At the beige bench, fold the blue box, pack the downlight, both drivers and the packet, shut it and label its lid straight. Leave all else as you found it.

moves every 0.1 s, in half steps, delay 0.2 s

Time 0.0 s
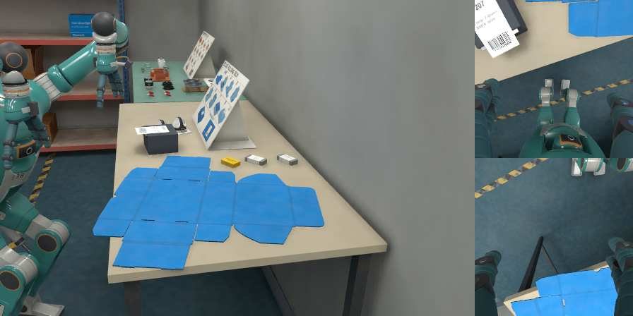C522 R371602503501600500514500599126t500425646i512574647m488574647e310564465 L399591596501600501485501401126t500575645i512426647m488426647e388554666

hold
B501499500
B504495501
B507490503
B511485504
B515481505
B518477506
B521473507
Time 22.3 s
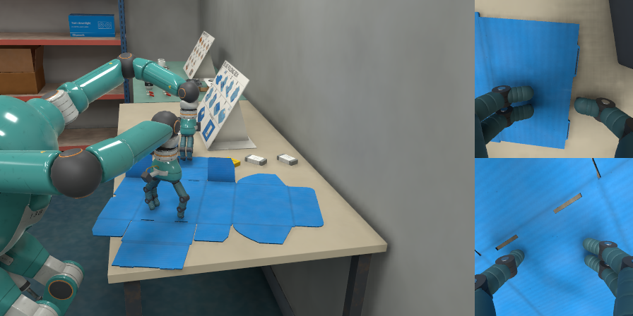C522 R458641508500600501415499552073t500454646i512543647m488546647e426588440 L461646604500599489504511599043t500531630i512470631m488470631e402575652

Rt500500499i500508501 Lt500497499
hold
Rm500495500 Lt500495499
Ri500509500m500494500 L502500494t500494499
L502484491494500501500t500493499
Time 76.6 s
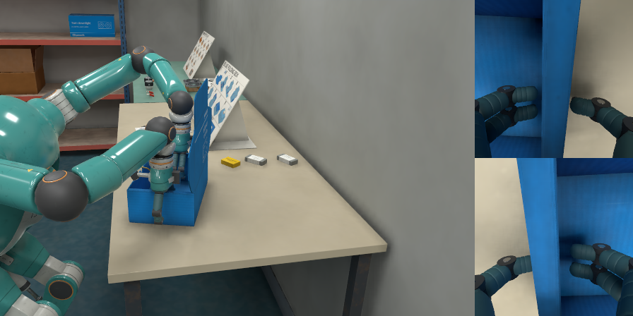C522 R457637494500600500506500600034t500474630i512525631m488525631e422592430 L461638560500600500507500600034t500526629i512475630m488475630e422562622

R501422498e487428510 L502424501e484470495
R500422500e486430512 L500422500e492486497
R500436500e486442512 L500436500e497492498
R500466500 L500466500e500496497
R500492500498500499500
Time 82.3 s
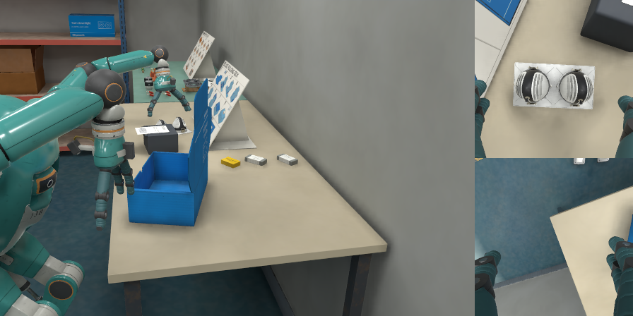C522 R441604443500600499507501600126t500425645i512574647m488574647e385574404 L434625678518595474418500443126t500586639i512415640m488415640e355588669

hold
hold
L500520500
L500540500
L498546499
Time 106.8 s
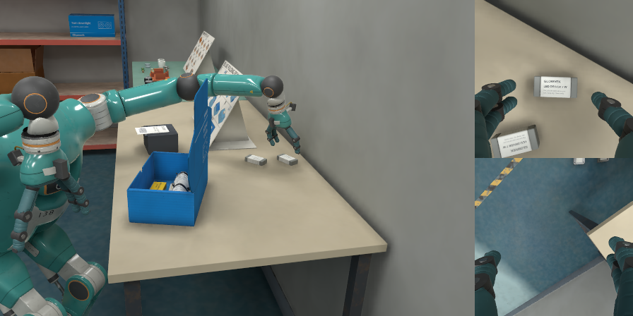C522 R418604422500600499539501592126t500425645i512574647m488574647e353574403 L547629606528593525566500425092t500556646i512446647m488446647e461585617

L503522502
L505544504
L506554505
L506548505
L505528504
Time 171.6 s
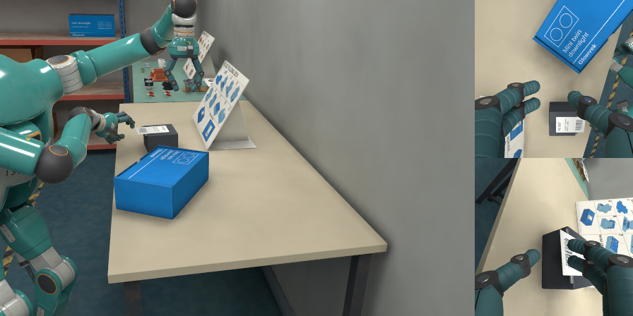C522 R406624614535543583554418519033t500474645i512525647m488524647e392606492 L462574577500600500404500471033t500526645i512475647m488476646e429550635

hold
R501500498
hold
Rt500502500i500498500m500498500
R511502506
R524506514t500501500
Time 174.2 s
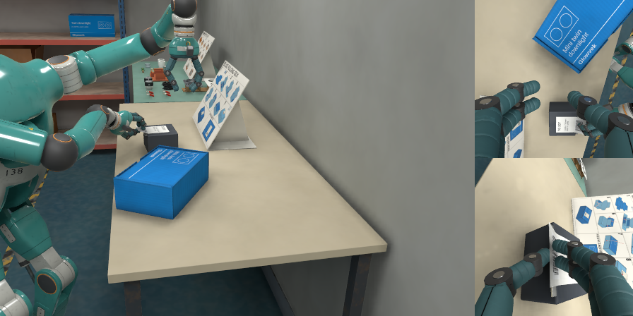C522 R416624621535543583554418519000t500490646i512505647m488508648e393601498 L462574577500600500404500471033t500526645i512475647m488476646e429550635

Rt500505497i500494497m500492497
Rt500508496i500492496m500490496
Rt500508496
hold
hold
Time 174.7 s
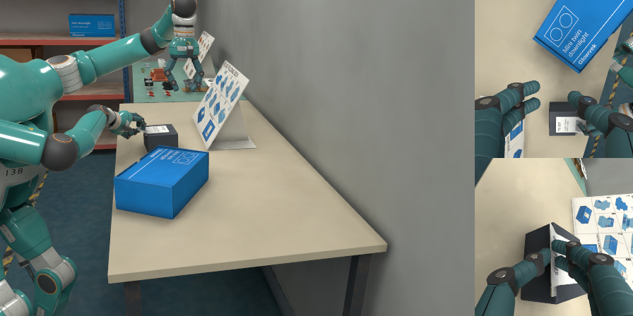C522 R416624621535543583554418519000t500491646i512504646m488507647e393601498 L462574577500600500404500471033t500526645i512475647m488476646e429550635

R503486500
R506466502
R506440505m500494497
R505420504m500496498
R502412501t500505498i500495498m500497499
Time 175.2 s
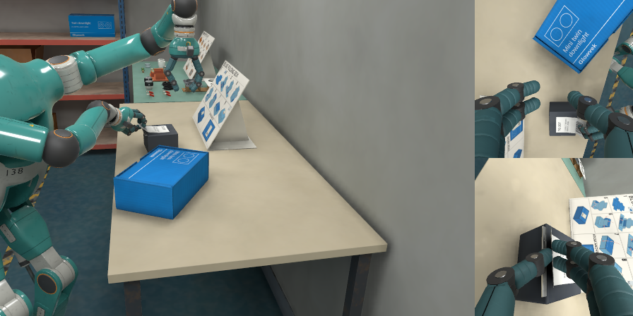C522 R417615622535543583554418519000t500491645i512504646m488505646e395596499 L462574577500600500404500471033t500526645i512475647m488476646e429550635

R497416495
R495448496
hold
R500500500
hold
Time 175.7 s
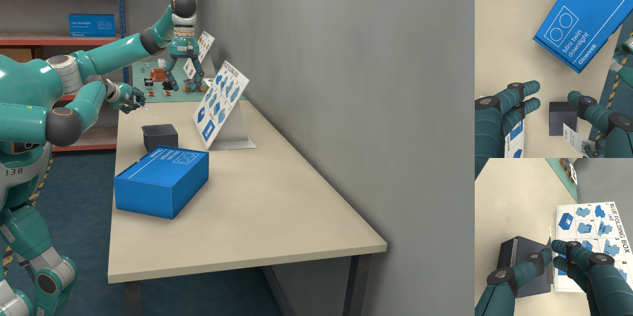C522 R417600622535543583554418519000t500491645i512504646m488505647e397584499 L462574577500600500404500471033t500526645i512475647m488476646e429550635

R502498494 L502504497500496500500
R513484467499504502500 L513522477500478500500e507496488
R526470434499510504500 L526544454500458500500e515494474
R534472415498514506500 L533564442500446500500
R534484408498516506500 L534578440500444500500t500504500i500496499m500496500
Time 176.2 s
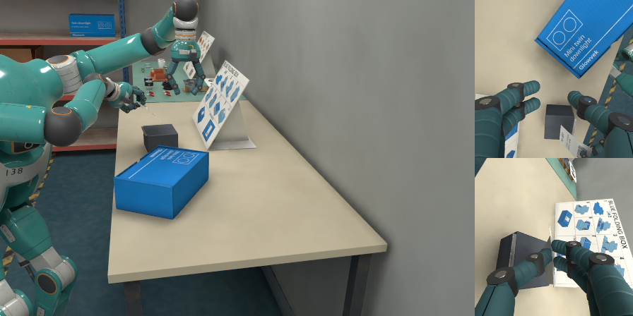C522 R420596612538544581557419517000t500491645i512504646m488505647e398582493 L466580571500600500413500451033t500526645i512475647m488476646e431549632

R536490406499516507500 L534584440500444500500t500505500i500495499m500495500
R537492404499516507500 L534578438500444500500m500495500
R536492406498516506500 L534564428500446500500
R536492406499516504500 L533546416501450498500
R536494406499516504500 L526520406501460498500
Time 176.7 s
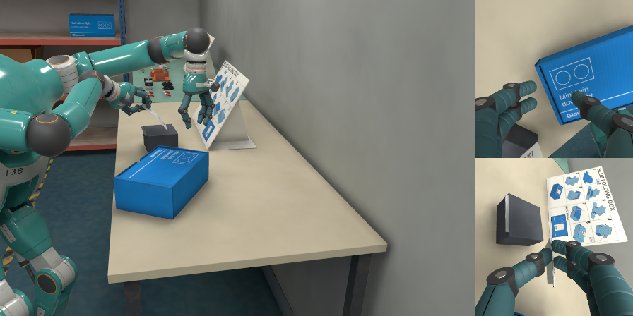C522 R430593586548547574563423508000t500491645i512504646m488505647e399581471 L475600553499600500449500414043t500530645i512470646m488470646e439557618

R536496406499516504500 L516498398500470497500
R537498407499516504500 L502500397500478497500
R539498406499518504500 L489512407498484499500
R539498406498522506500 L489512443498490499500
R537496407498524506500 L496504482
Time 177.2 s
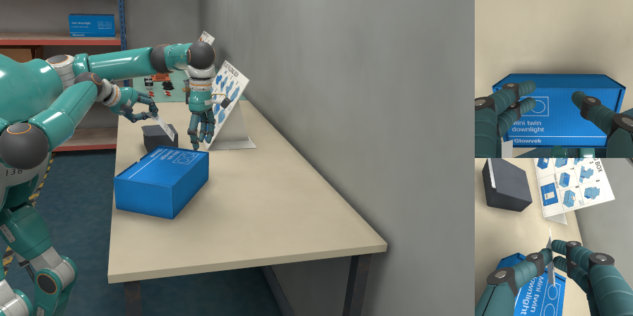C522 R440593562556549567566425499000t500491645i512504646m488505647e393580451 L477602528500600500469500405043t500531645i512470646m488470646e445559594

R538494410499524504500
R538496410501524506500
R535506413502524504500
R529518424502522504500
R517514455500514503500
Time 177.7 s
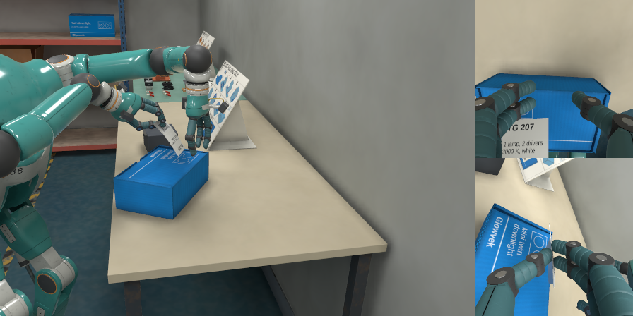C522 R450592537567552553568429484000t500491645i512504646m488505647e386579437 L477603526501600500471500404043t500531645i512470646m488470646e445559592

hold
R500500500
hold
hold
hold
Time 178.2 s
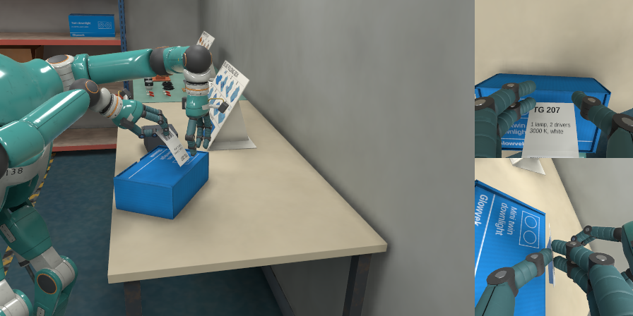C522 R452594530570553549568430479000t500491645i512504646m488505647e384580435 L477603526501600500471500404043t500531645i512470646m488470646e445559592

R500500503
hold
R499500502
hold
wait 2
R490516500506506502500 L486508504t500495500i500508500m500508500
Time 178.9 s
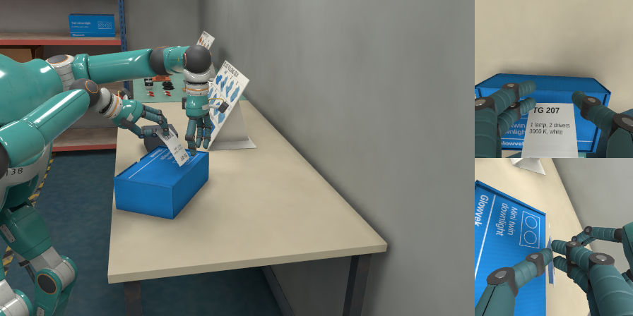C522 R452594531570553549568430479000t500491645i512504646m488505647e384580435 L477603526501600500471500404043t500531645i512470646m488470646e445559592

R482532501509512505500 L471514508i500510500m500510500
R476536504508510506500 L464516510t500495500i500504500m500505500
R475534506504504508500 L464516510t500495500i500504500m500505500e499500524
R472534506503500510500 L467518510t500495500e498500522
R475534506504500511500 L467520510t500497499
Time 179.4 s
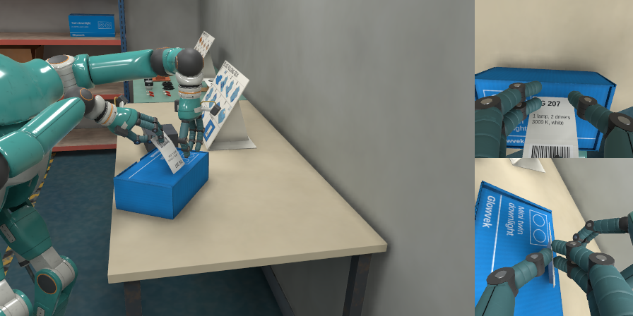C522 R447602532570554547570435472000t500491645i512504646m488505647e383587435 L469607528501600500471500404028t500524645i512478646m488479647e445560597

R479536507503500510500 L471524508t500498500i500502500m500501500
R482540506503500510500 L475530509500500503500t500497499m500502499
R485540506504500508500 L477530510t500501500i500499500m500500501
R486538504502500507500 L477530507t500500501i500500501m500499500
R492524501 L486532502m500499500
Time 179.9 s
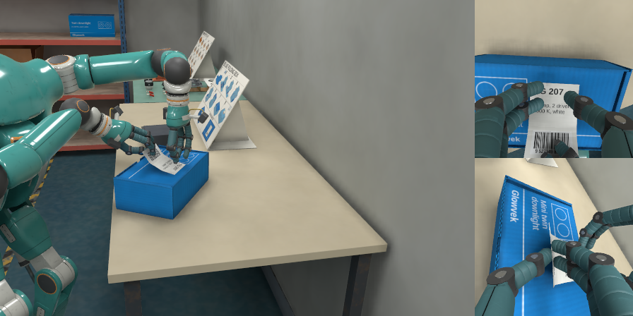C522 R442612533565558549575441470000t500491645i512504646m488505647e381593435 L462613531500600500471500404023t500520645i512480646m488481646e444563602

R497508500 L496532502i500501500
L500520500
hold
L500510500
hold
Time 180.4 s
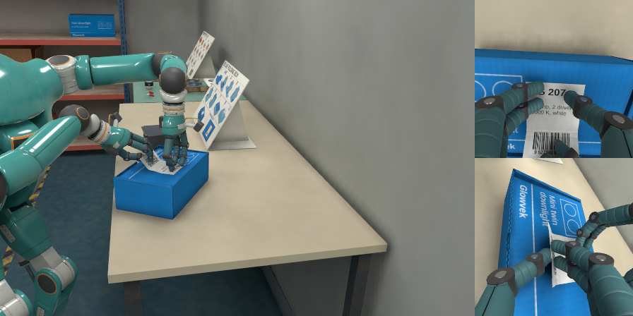C522 R441615533564559549576442470000t500491645i512504646m488506647e381595435 L461618531501600500471500404023t500521646i512480646m488480646e444565604

Rt500505498i500497499m500497499 Lt500501500
Rt500502500i500499500m500499500 Li500500501
Rt500499500i500501500m500501500
Rt500498500i500502500m500502500
Rt500496500i500503500m500503500
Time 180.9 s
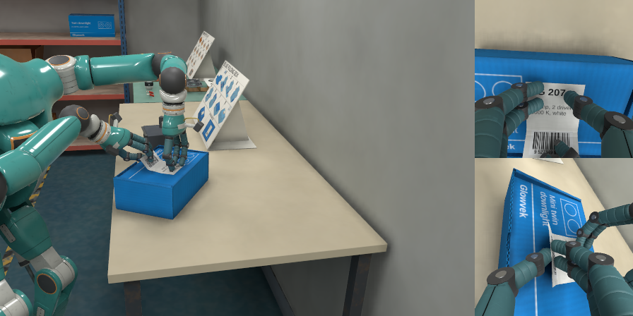C522 R441615533564559549576443470000t500491646i512504647m488507648e381595435 L461618531501600500471500404024t500521645i512480646m488480646e444565604

Rt500495500i500505500m500505500
Rt500491500i500510500m500509500
Rt500491499m500507499
Rt500492499
Li500500502
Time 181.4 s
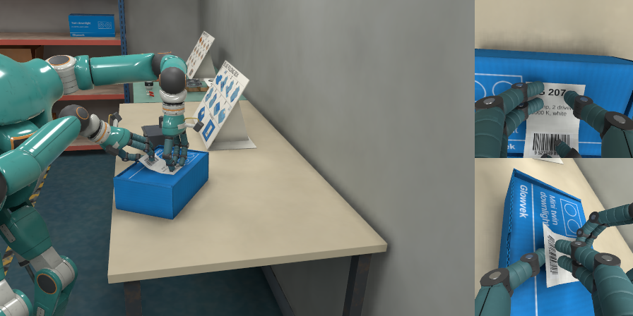C522 R441615533564559549576443470014t500482645i512513646m488514647e381595435 L461618531501600500471500404024t500521645i512480646m488480646e444565604

Rt500497500
R496500502 Li500499502
Rt500499501
R493500502t500500501
hold
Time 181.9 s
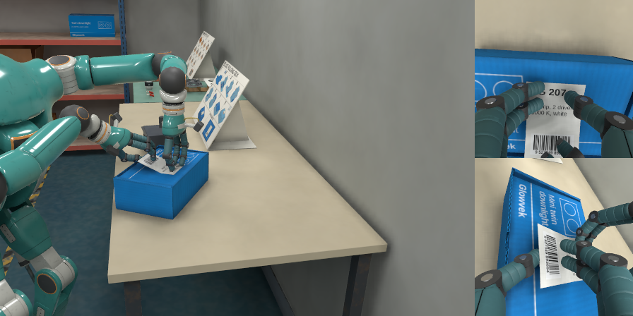C522 R441615533564559549576442469020t500479645i512516647m488516646e381595435 L461618531501600500471500404024t500521646i512481647m488480646e444565604

R495500503
R495498503t500500501
Rt500502500 Li500498501
R500500500t500504500
R501502498 Li500497501
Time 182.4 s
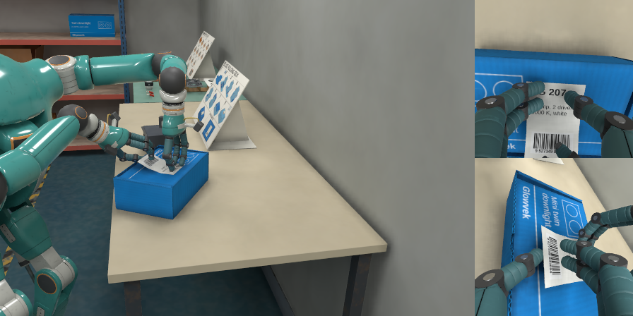C522 R439615534564559549576443470019t500480646i512516647m488516646e381595435 L461618531501600500471500404024t500521646i512481646m488480646e444565604

hold
Lt500499500i500497502
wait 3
Lt500501500
hold
hold
R490500503
R478498506 L500508500
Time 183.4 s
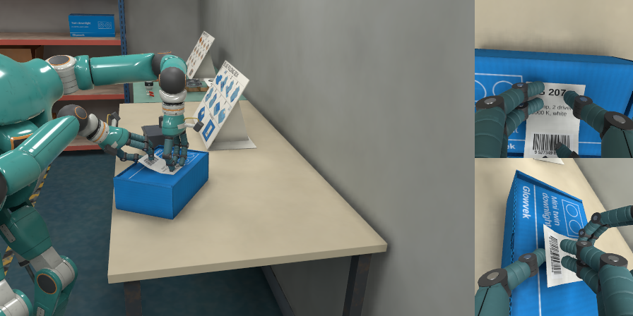C522 R439615534564559549576443470016t500483646i512516647m488516646e381595435 L461618531501600500471500404023t500521645i512481646m488480646e444565604

R461490508 L494496501i500496502
R449480506 L485486503
R451472487 L463486512
R461472469 L448494518i500501499
R476482476 L462508513i500503498
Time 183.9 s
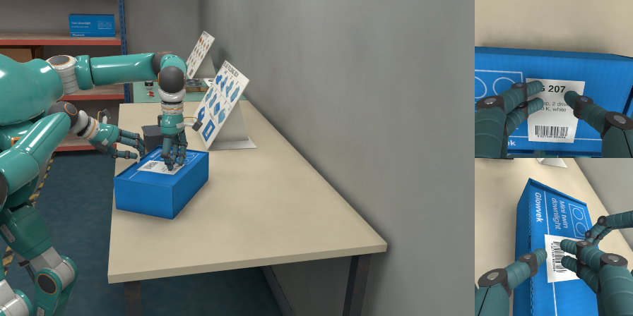C522 R430612535564559549576442470016t500483646i512516647m488516646e380594434 L458617531501600500471500404025t500521645i512477648m488480646e444564605

L485516503
L497520500
L499518502
L499512502
hold
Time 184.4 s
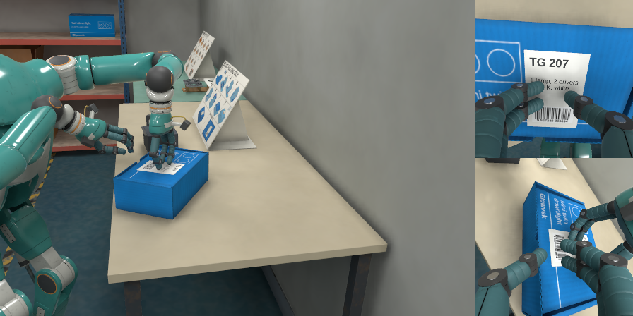C522 R426609531564559549576442470016t500483646i512516647m488516646e378592431 L452619534501600500471500404024t500521645i512480646m488480646e444565608

Lt500499500i500499501
Lt500496499i500501500m500503499
Lt500494498i500503500m500504499
Lm500504499
L498508499
L493494499t500504502i500498502m500497501
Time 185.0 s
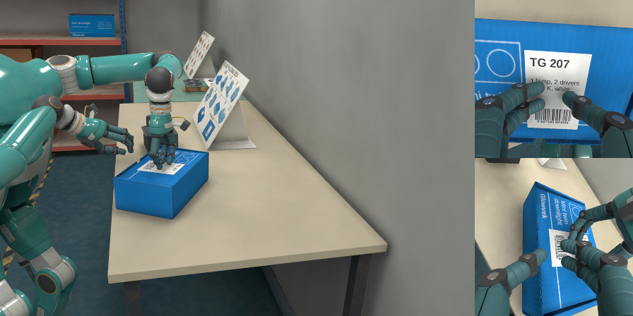C522 R426609531564559549576443470016t500483646i512516647m488516646e378592431 L452619534501600500471500404017t500517644i512482645m488483645e444565608

L486482502t500505502
L479482507
L483492505
hold
hold
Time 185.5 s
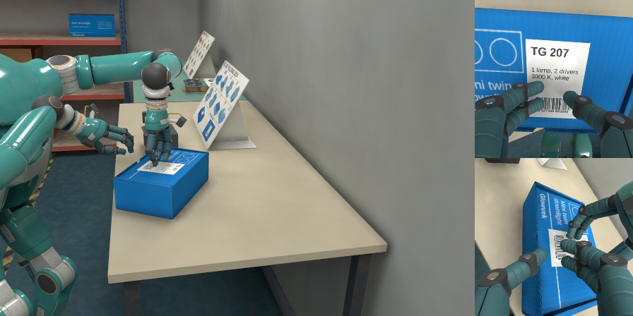C522 R426609531564559549576442470016t500483646i512516647m488516646e378592431 L448616535501600500471500404023t500521645i512480647m488480646e443563609

L479502507
R500504500 L460504512
L470510509
L488518503
L497522500
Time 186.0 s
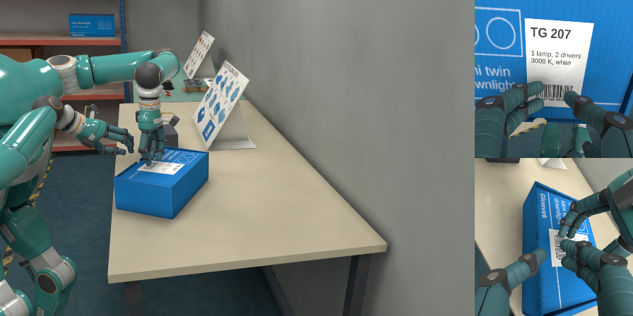C522 R426609531564559549576442470016t500483646i512516647m488516646e378593431 L442617536501600500471500404023t500521645i512480647m488480646e443564611

L499518502
L499516502
L500514500500502503500i500500501
hold
hold
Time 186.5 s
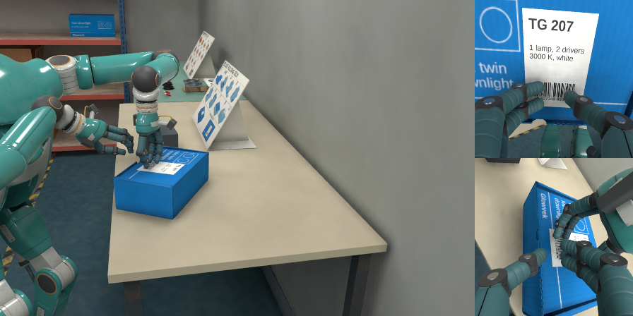C522 R426609531564559549576442470016t500483646i512516647m488516646e378593431 L442619536501600500471500404023t500521645i512480646m488480646e443565611

Rt500496500i500504500m500504500 L501468511500500503500t500506500i500495501m500495500
Rt500491500i500509500m500508500 L505424529t500516500i500484501m500486500
L511410557m500486500
L514426585t500509500i500490500
L516436599
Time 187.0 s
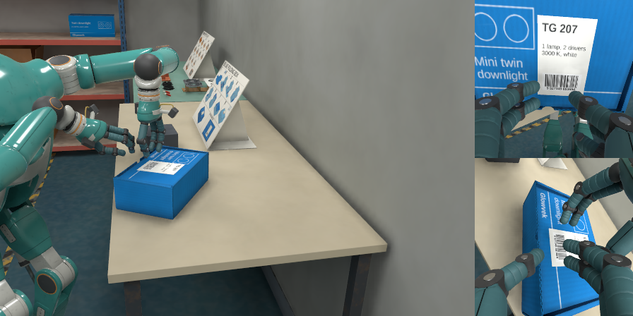C522 R426609531564559549576443470029t500476646i512522647m488522646e378593431 L443607543500600500471500404046t500533645i512469647m488470646e440559617

L515444594e451466579
L510466556
L504488518
hold
hold
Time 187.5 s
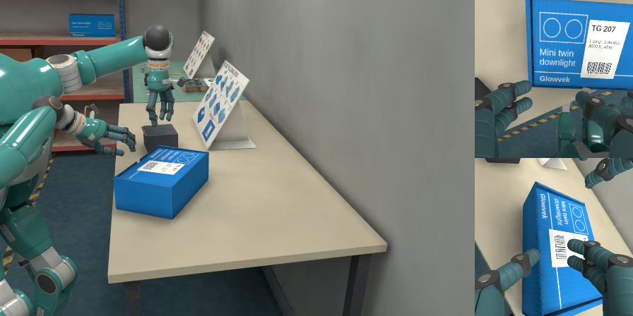C522 R426609531564559549576443470033t500474646i512524647m488524647e377592431 L446595561500600500471500404053t500536645i512465647m488466646e431553633

L500500500
hold
hold
R499498502
hold
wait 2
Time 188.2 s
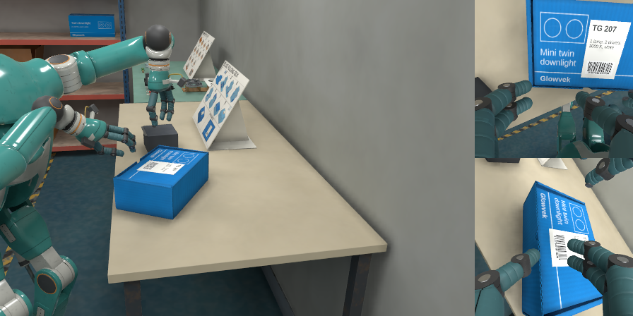C522 R426609531564559549576442470033t500474646i512524647m488524647e378592431 L446595561500600500471500404053t500536645i512465647m488466646e431553633

hold
hold
hold
hold
hold
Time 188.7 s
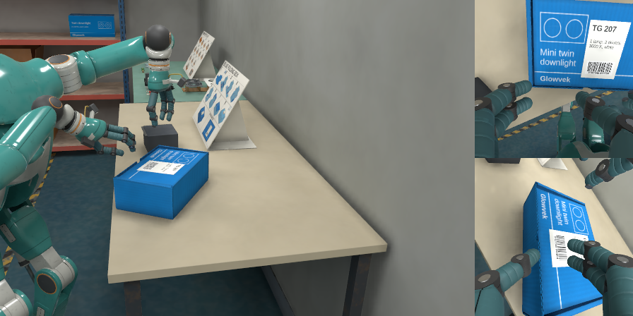C522 R426609531564559549576443470033t500474646i512524647m488524647e378592431 L446595561500600500471500404053t500536645i512465647m488466646e431553633

hold
hold
hold
hold
hold
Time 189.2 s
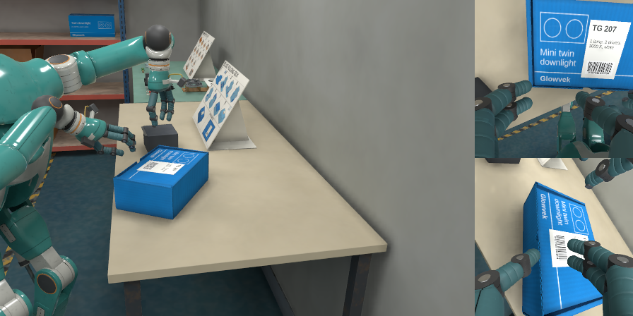C522 R426609531564559549576443470033t500474646i512524647m488524647e378592431 L446595561500600500471500404053t500536645i512465647m488466646e431553633

done
